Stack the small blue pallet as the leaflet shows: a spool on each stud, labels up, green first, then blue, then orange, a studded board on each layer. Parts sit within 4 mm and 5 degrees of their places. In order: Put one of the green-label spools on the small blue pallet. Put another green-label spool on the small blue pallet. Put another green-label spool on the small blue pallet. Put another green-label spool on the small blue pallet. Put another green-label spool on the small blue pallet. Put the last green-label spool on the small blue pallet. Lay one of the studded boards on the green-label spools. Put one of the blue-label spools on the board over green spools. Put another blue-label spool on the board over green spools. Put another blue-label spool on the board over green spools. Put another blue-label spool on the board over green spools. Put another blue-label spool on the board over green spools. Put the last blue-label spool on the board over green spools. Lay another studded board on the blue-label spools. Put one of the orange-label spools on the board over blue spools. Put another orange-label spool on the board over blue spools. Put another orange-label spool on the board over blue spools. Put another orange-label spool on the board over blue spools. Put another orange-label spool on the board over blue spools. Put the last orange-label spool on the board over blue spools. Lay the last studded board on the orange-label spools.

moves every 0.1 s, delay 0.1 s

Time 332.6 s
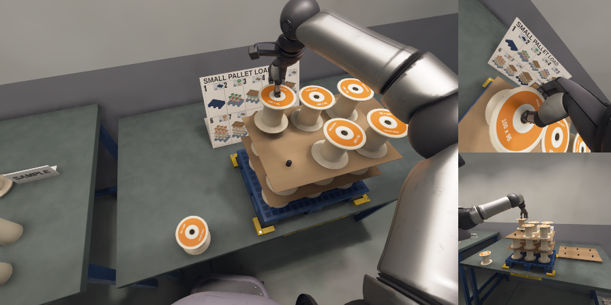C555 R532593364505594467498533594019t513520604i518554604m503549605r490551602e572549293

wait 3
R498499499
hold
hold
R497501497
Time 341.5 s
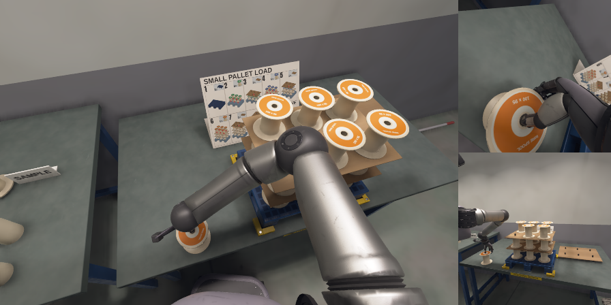C555 R471668298510596474472528592037t513514604i518563605m503563605r490563602e533576304

Ri500494500m500495500r500495500
Ri500494500m500495500r500495500
Ri500494500m500495500r500495500
Ri500494500m500495500r500495500
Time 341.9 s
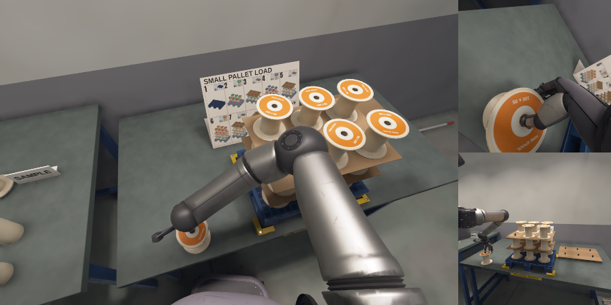C555 R471668298510596474472528592032t513511604i518556606m503557605r490557602e533576304

Ri500494500m500495500r500495500
Rm500495500r500495500
Ri500500499m500495500r500495500
Rm500495500r500495500
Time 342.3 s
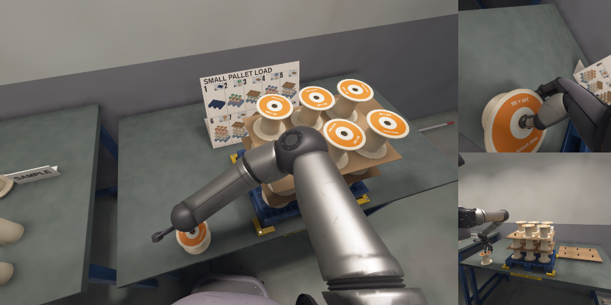C555 R471668298510596474472528592027t513511604i518550606m503551605r490551602e533576304

Rm500495500r500495500
Ri500501500m500495500r500495500
Rt500504500i500502501r500497500
Rt500510499i500498500m500499499
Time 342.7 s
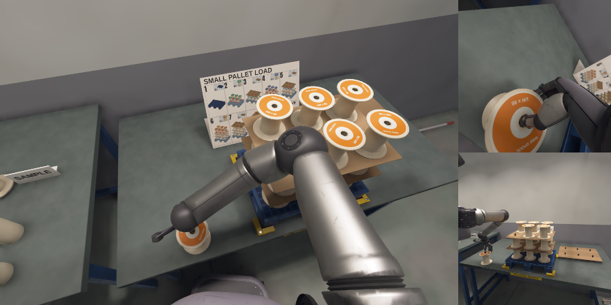C555 R471668298510596474472528592024t513511604i518551605m503545606r490545602e533576304

Rt501516498i500494498m500499498r500499500
R500498500t501517497i499492497m500497497
R500491500m500495498e505496501
R500481499t501515497i499493498m501494498r500497498e506491501
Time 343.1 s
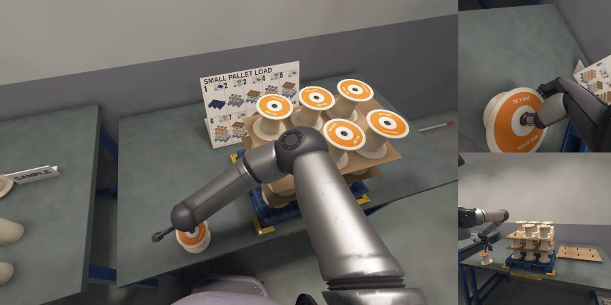C555 R471668298510596474472528592019t513516604i517549604m503545605r490544602e534576304

R500466499i500495499
R500453500t500515497m501493497
R500443500
R501437500500501500500r500500501e515460496
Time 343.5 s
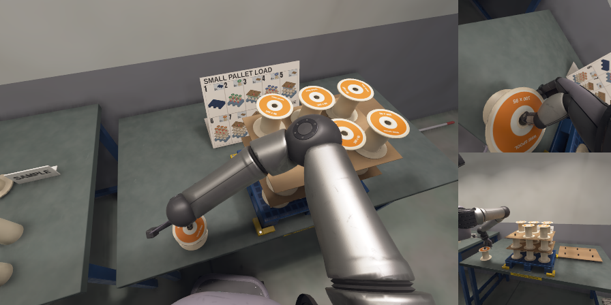C555 R471655298509596474472527592018t514516604i517548604m504545605r490542601e536569304

R504434501499503500500e519462494
R508434503499506499500e522464492
R515435506499509499500t499516497r500498499e528466490
R521438509499511499500
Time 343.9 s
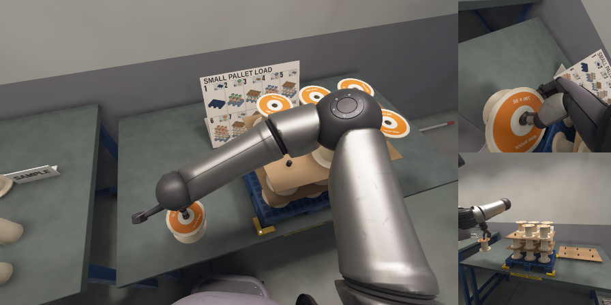C555 R473635299508596474476528593018t514516604i517548604m504545605r489543602e543555302

R529441512499512499500
R535446515499513499500e541475482
R541451518498513499500e545481480
R546456520498513499500e546488479
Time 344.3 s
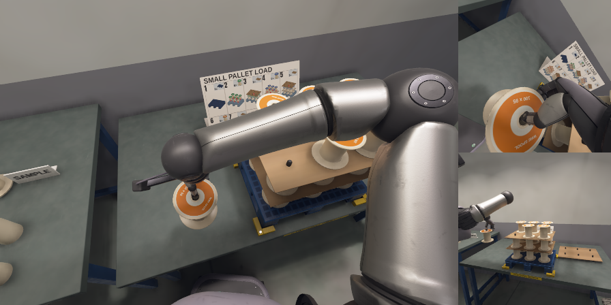C555 R484611304504596472492529595018t514516604i517548604m504545605r489542602e556543297

R550462522499513499500e546492477
R553467522499514499500t498516497e545496475
R555472523499514499500e542499474
R556475524498513499500e539502474
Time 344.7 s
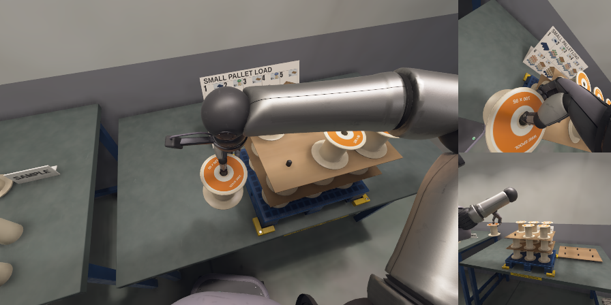C555 R502597312500595470508530595018t513516605i517548604m504545605r489542602e572540289

R558480525498512499500e536506475
R559484526499512499500e533509476
R559489526499512499500e529511478
R558493525499511499500e525512480
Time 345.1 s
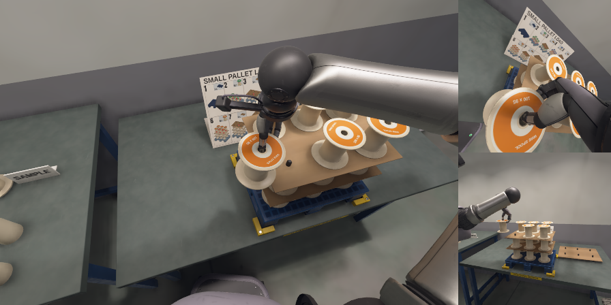C555 R520591320496595468521532592018t513516605i517548604m504545605r489542602e586542280

R553497523499509499500
R544502520500507499500t498516496i500497499
R530506514
R517509508
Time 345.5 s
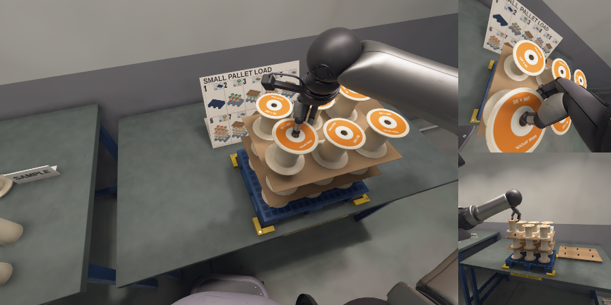C555 R541590330492594468532533589018t513516605i518548604m504545605r489542602e594546274

R507507503
hold
hold
hold
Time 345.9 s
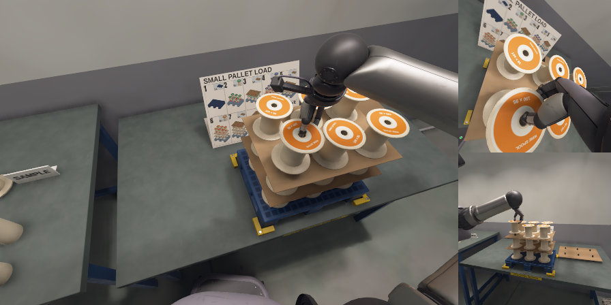C555 R544593331493594468533532589018t513516604i518548604m504545605r489542602e596547273

hold
hold
hold
R498499500
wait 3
R498502498499500499500
R498505498499500498500
R498510498
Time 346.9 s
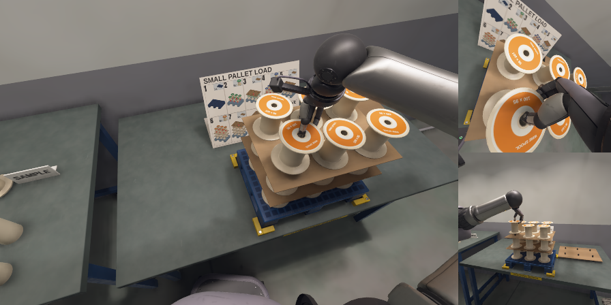C555 R544593331493594468533533588018t513516604i518548604m504545605r489542602e595547273

R498512498
R499513499
R499512499
R499510499t497516497i500498500m500492496r501498499
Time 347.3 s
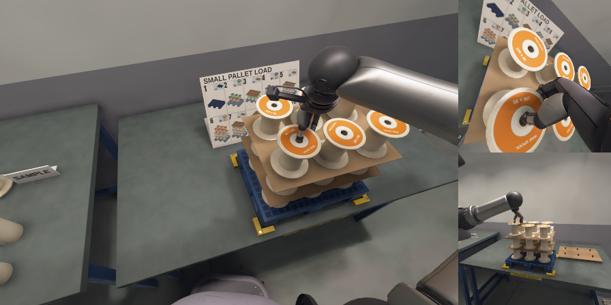C555 R544598331494594467534533588018t513516604i518548604m504545605r489542602e595548273

R499507499
hold
hold
hold
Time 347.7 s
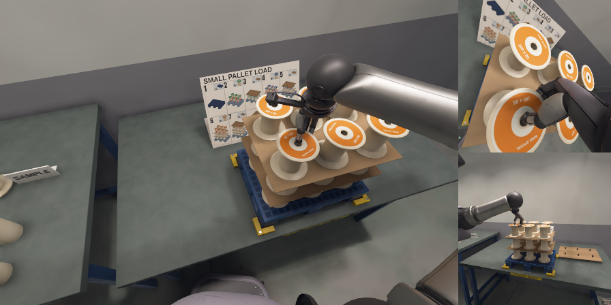C555 R544600331494594468534532588019t512516605i518549605m503545605r490542601e596549274

hold
hold
R499500499
hold
Ri500496499r500499500
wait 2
R500500499t499508499i500499500m500496499r500499500
R501499500t500501500i500501500m500499500
R502499501t500499500i500502500m500502500r500501500
R502499502t500498500i500503500m500503500r500504500e501504501
R501499503t499497500i500504500m500505500r500503499
